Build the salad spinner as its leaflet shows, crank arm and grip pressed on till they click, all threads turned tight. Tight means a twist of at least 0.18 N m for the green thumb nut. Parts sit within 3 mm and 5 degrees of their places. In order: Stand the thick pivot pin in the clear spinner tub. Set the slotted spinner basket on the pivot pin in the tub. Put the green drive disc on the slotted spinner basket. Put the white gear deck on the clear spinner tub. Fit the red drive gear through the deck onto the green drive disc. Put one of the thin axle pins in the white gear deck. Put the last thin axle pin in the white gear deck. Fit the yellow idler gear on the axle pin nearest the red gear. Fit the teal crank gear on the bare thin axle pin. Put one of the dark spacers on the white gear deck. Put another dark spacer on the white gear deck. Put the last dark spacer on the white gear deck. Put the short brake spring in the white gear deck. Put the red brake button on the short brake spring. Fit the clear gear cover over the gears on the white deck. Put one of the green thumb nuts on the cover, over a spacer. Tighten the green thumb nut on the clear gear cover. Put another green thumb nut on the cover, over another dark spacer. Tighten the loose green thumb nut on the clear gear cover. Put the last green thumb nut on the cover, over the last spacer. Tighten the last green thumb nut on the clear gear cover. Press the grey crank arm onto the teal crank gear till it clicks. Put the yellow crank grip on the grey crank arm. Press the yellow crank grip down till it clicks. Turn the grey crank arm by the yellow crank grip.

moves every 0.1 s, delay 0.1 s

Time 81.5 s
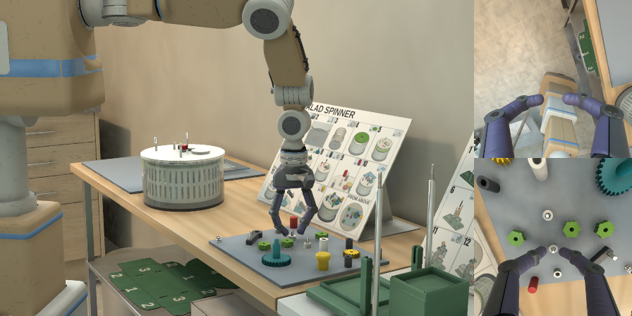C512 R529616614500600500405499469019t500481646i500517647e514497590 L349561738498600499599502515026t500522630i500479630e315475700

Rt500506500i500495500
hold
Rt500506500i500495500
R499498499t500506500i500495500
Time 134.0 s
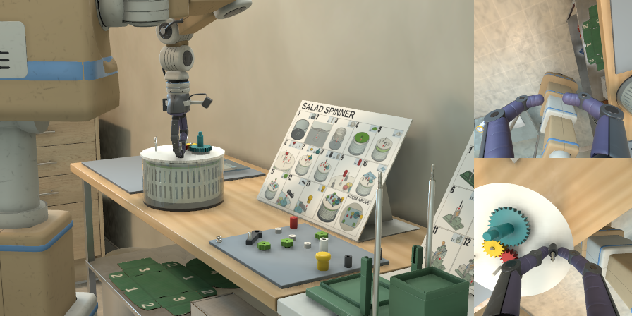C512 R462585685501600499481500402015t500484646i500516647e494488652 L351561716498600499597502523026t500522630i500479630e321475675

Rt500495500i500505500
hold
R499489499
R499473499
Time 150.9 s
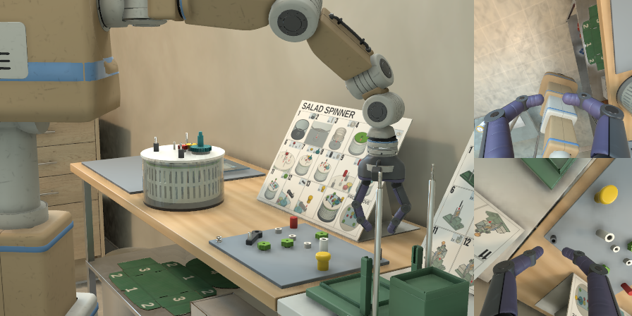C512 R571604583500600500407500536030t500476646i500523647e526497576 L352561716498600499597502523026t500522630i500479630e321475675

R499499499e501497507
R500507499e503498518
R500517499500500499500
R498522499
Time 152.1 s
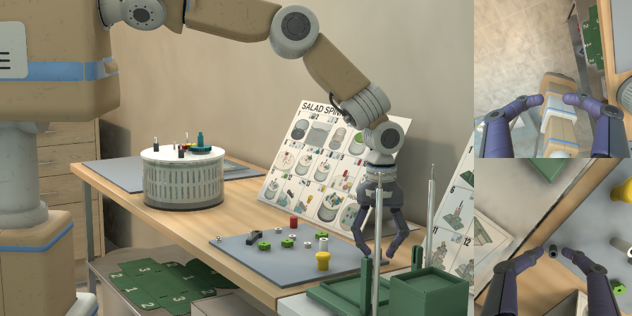C512 R570617582500600500407500536024t500479646i500520647e526508589 L351561716498600499597502523026t500522630i500479630e321475675

Rt500504500i500494500
Rt500504500i500494500
Rt500504501i500494500
Rt500504500i500494499
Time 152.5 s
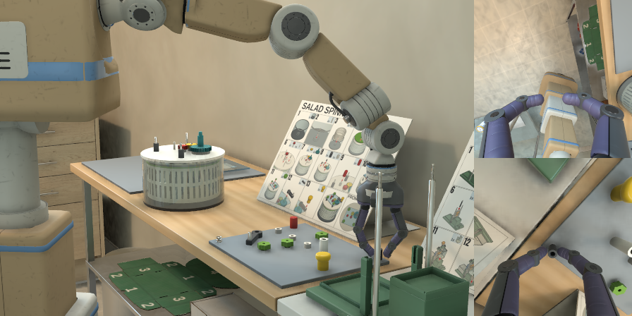C512 R570617582500600500407500536013t500483646i500513647e526508589 L352561716498600499597502523026t500522630i500479630e321475675

Rt500502500i500497500
Rt500503499i500495498
Rt500506497i500490496
R499497500
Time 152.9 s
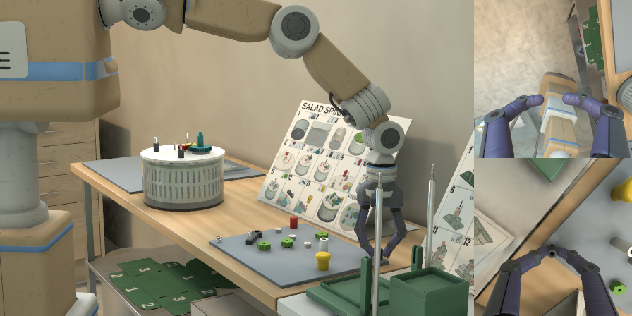C512 R570617582500600500407500536011t500484646i500512647e526507589 L352561716498600499597502523026t500522630i500479630e321475675

R499490500t500507497i500489496
R499482499
R498480499
R497482499
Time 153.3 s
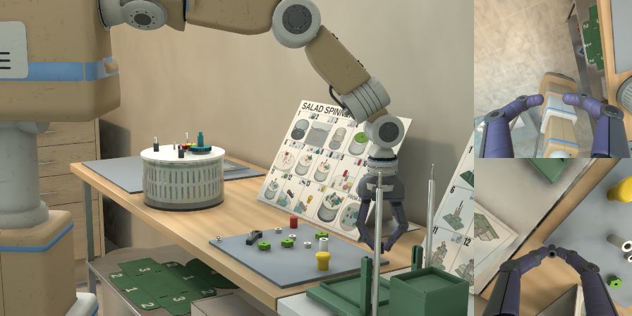C512 R571612582500600500407500536009t500485646i500511647e527501586 L352561716498600499597502523026t500522630i500479630e321475675

R497488499
hold
R498497499
hold
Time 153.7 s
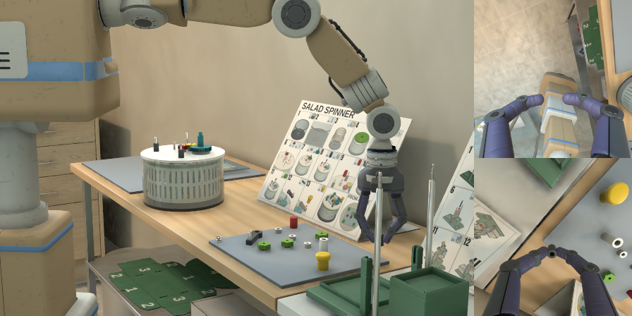C512 R570609582500600500407500536009t500485646i500511647e527498583 L352561716498600499597502523026t500522630i500479630e321475675

hold
R491493514500497500500
R482488530500492500500
R473482545499487500500
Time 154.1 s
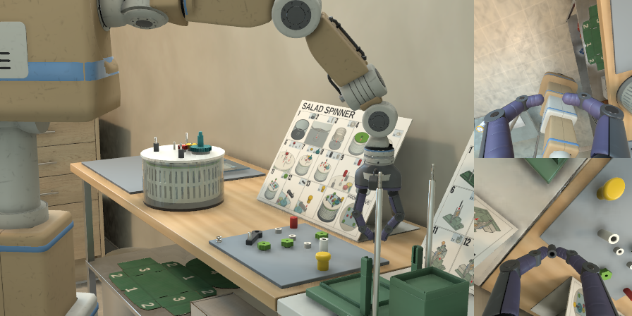C512 R567608589500600500405500531009t500485646i500511647e527495580 L352561716498600499597502523026t500522630i500479630e321475675

R468478554499484500500
R466477559499483501500
R466478557499484501500
R464479558499484501500
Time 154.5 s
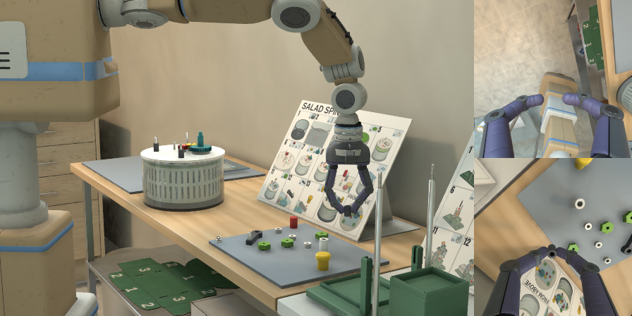C512 R554599612500600499400500509009t500485646i500511647e527493580 L351561716498600499597502523026t500522630i500479630e321475675

R462479557499483501500
R460479555500483501500
R459479552500484501500
R457479551500484500500
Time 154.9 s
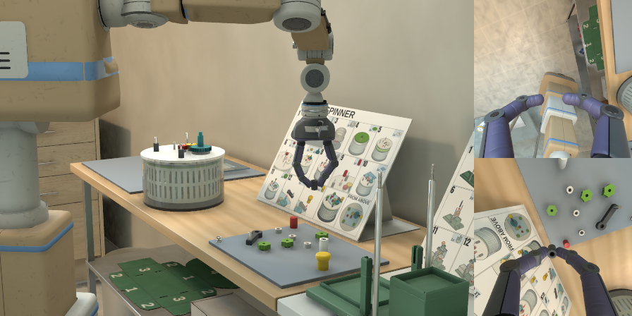C512 R538591636500600499401500484009t500485646i500511647e527495591 L352561716498600499597502523026t500522630i500479630e321475675

R456479552499484500500
R454480551499483501500
R453480550499483501500e489497554
R452480547500484501500e485489552
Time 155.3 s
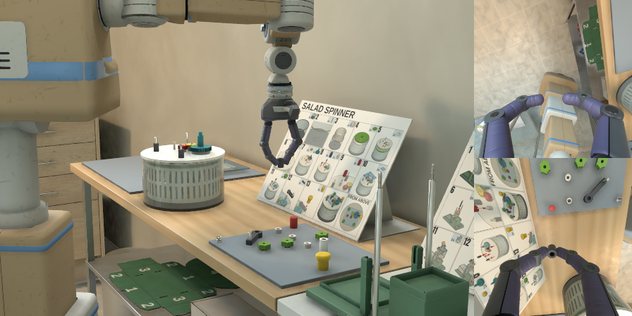C512 R520583658500600498408499461009t500485646i500511647e525495610 L352561716498600499597502523026t500522630i500479630e321475675

R450478546500484501500e480481554
R447478544500483501500e472475555
R448479542500484500500e467471553
R446479541500484501500e459469552
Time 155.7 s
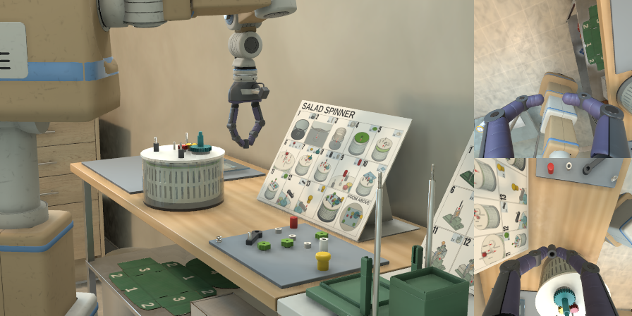C512 R499575677500600497420499440009t500485646i500511647e515485632 L351561716498600499597502523026t500522630i500479630e321475675

R446480541499483501500e453474549
R445484540500483501500
R442489540500483501500
R441497538500483501500
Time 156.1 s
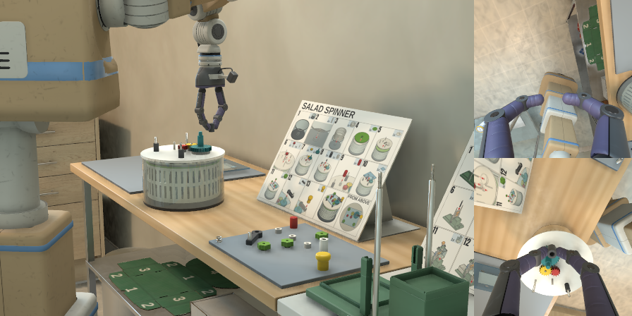C512 R476569695500600496437497423009t500485646i500511647e495478650 L352561716498600499597502523026t500522630i500479630e321475675

R442502535500484501500
R451505526500487501500
R465504517501491500500
R482502508501495500500
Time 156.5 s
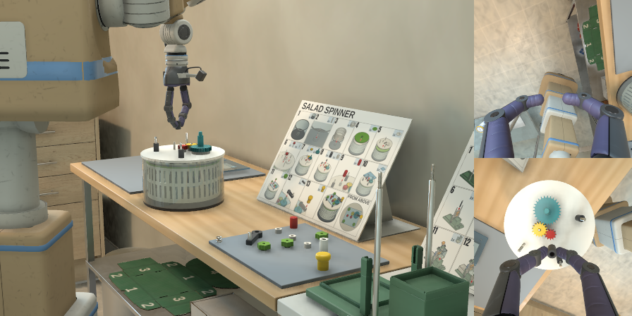C512 R456570707500600495453496412009t500485646i500511647e473481661 L351561716498600499597502523026t500522630i500479630e321475675

R494500501
hold
hold
hold
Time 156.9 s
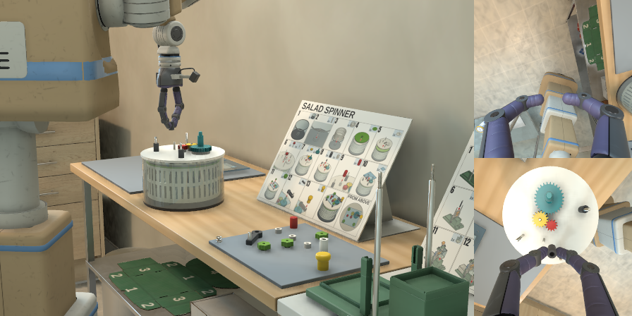C512 R455571708500600496454496411009t500485646i500511647e471482661 L351561716498600499597502523026t500522630i500479630e321475675

hold
R500499497
R501500496
hold
R501499497
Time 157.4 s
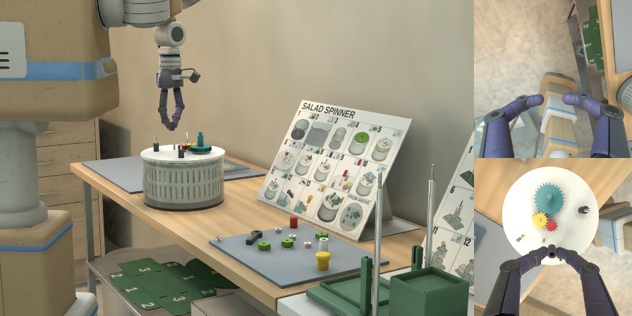C512 R455571707500600496454496411009t500485646i500511647e472482661 L351561716498600499597502523026t500522630i500479630e321475675

hold
hold
hold
B504504495
B510510486
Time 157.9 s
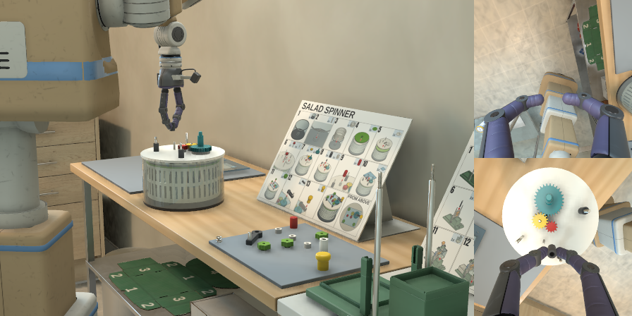C512 R455571707500600496454496411009t500485646i500511647e472482661 L351561716498600499597502523026t500522630i500479630e320475676

B518517476
B524523467
B530528460
B534531455
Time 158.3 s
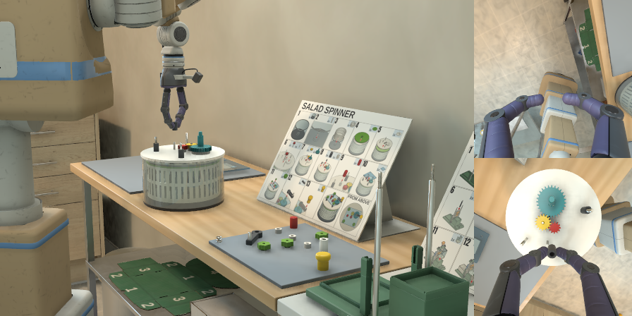C512 R457571711499600496447496415009t500485646i500511647e469482664 L354561727498600499599502515026t500522630i500479630e321475691

B537534452
B538535450
B538535450
B535532454
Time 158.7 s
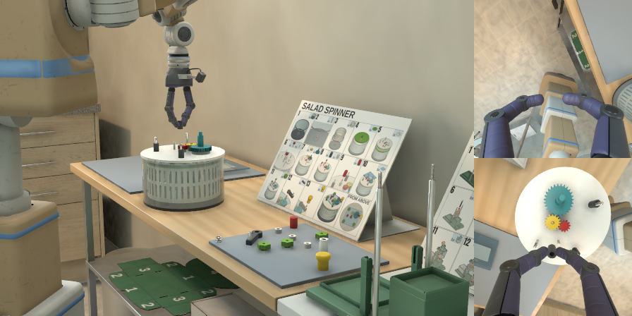C512 R461571716499600496436496424009t500485646i500511647e467482668 L361561747498600499600502501026t500522630i500479630e323475717

B532529459
B525523467
B518517476
B511511485
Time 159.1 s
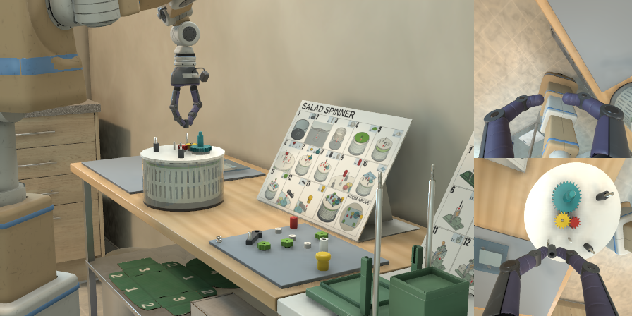C512 R464571721499600496427496431009t500485646i500511647e465482671 L369561763498600499599502490026t500522630i500479630e327475735

hold
hold
hold
hold
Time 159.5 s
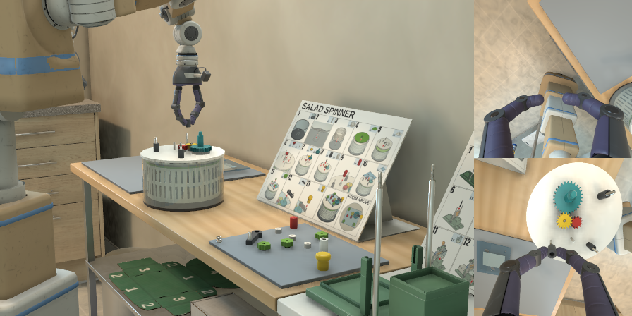C512 R465571721498600496426496433009t500485646i500511647e465482671 L370561764498600499599502488026t500522630i500479630e327475737

hold
hold
hold
hold
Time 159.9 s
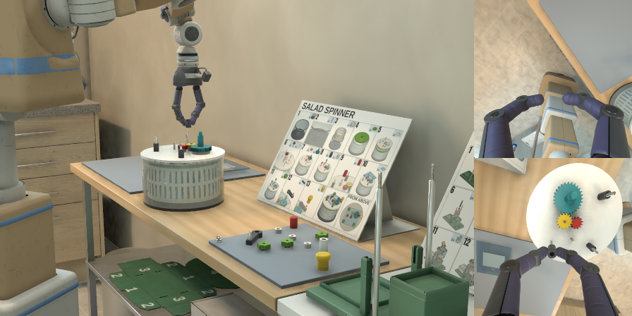C512 R465571721498600496426496433009t500485646i500511647e465482672 L370561765498600499599502488026t500522630i500479630e327475736

hold
R496504501500499500500
R494509504
R494507502500499499500
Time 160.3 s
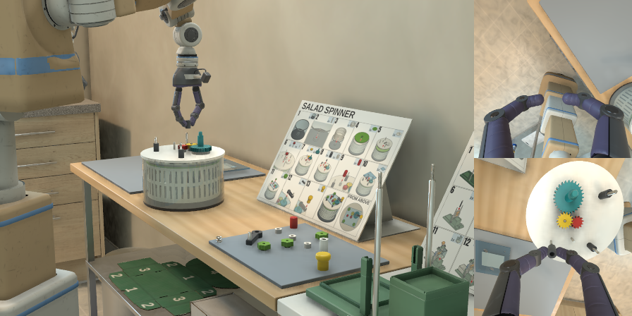C512 R464573721498600496427496432009t500485646i500511647e464482672 L371561764498600499599502488026t500522630i500479630e327475736

hold
hold
hold
R499501498501500500500
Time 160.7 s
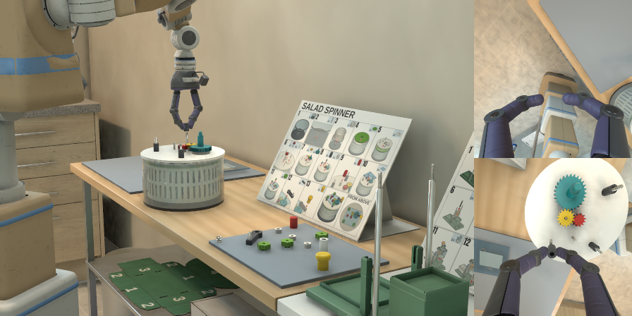C512 R464574722499600496427497431009t500485646i500511647e463484673 L370561765498600499599502488026t500522630i500479630e327475736

R499505499
R499509499
R499511498
R499512498
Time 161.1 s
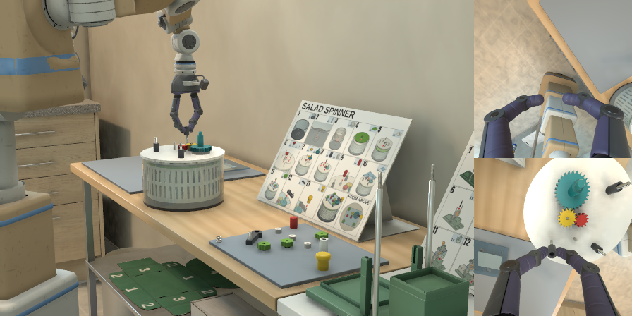C512 R464578722499600497427497431009t500485646i500511647e463486673 L370561765498600499599502488026t500522630i500479630e327475736

R499514498
R499515498
R499514498
R499507498
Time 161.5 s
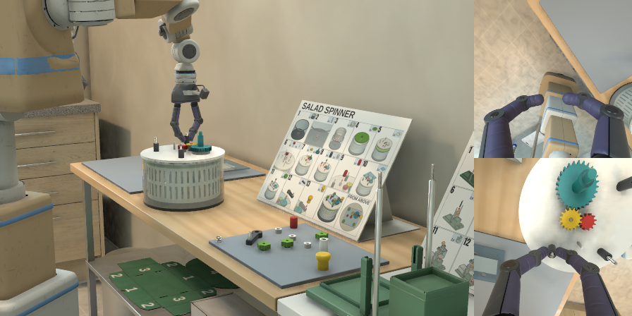C512 R464584723499600497427497431009t500485646i500511647e462491674 L370561765498600499599502488026t500522630i500479630e327475736

hold
hold
hold
Rt500503499i500495498
Rt500499500i500499500
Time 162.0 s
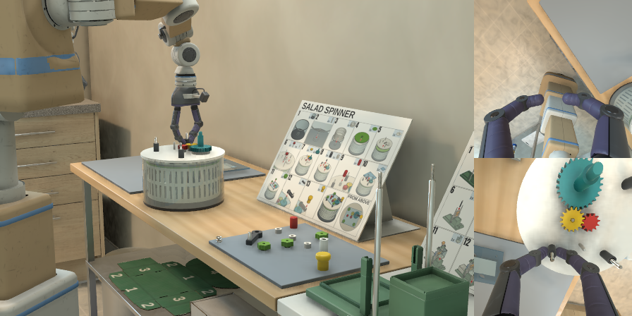C512 R464585723499600497427497431009t500485646i500511647e462491674 L370561765498600499599502488026t500522630i500479630e327475736

Rt500498500i500502500
Rt500496500i500504500
Rt500492500i500511500
Ri500510500
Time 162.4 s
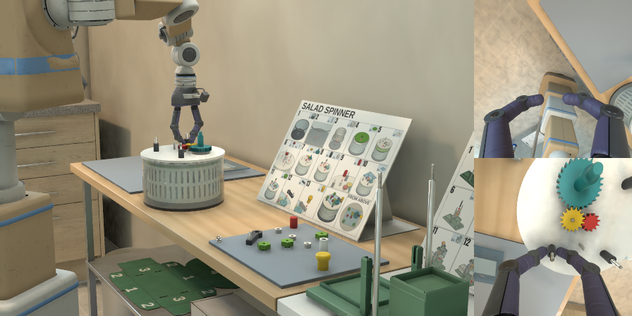C512 R464585723499600497427497431015t500482646i500514647e462491674 L370561765498600499599502488026t500522630i500479630e327475736

Rt500497500i500507500
hold
R499495498
R499487498t500501500
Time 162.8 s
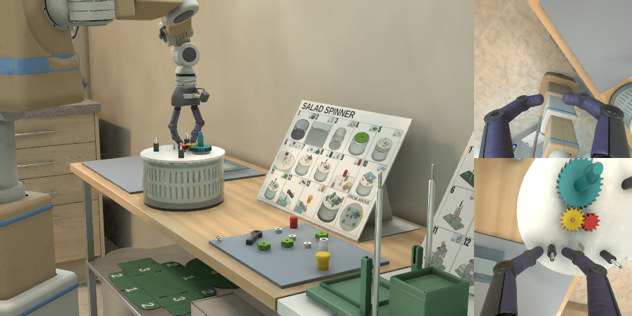C512 R464585723499600497427497431029t500477646i500522647e462491674 L370561765498600499599502488026t500522630i500479630e327475736

R499480498
R499477497
R503477488500503500500
R512474472500509499500
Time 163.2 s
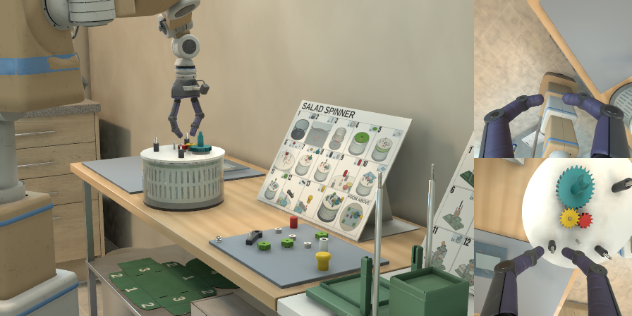C512 R464577722499600497427498432028t500477646i500522647e465485672 L370561765498600499599502488026t500522630i500479630e327475736

R522476454500514499500
R527483442500518500500e545484452
R528492434500520500500e542488446
R524503432500521500500e536498445
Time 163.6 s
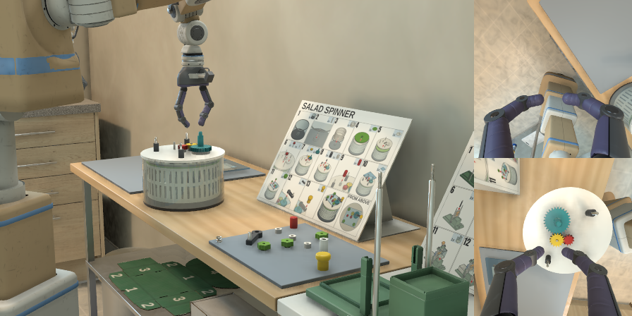C512 R473569703500600498414499449028t500477646i500522647e484478652 L371561764498600499599502488026t500522630i500479630e327475736

R520512432499521500500
R516520434499521500500
R514525434500521500500
R512526436500520500500
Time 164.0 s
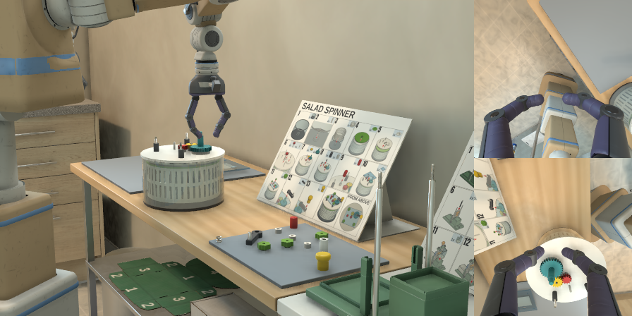C512 R482576675500600499403500477028t500477646i500522647e495484626 L371561764498600499599502488026t500522630i500479630e327475736

R511527434500521500500
R509527435500521500500
R506527435500520500500
R503527435500520499500
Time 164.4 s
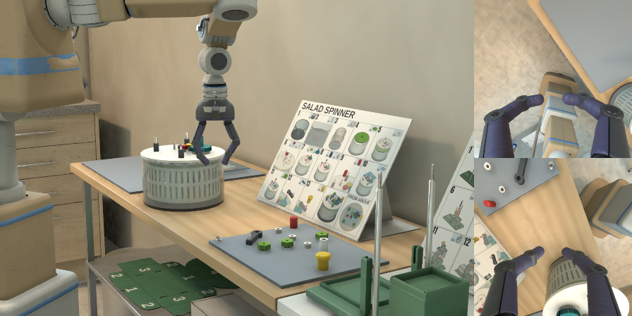C512 R487588648499600500400499507028t500477646i500522647e496492600 L371561764498600499599502488026t500522630i500479630e327475736

R501528434500521499500
R500528436500521500500
R501524443500518500500e483500460
R501518456500513499500e487495472
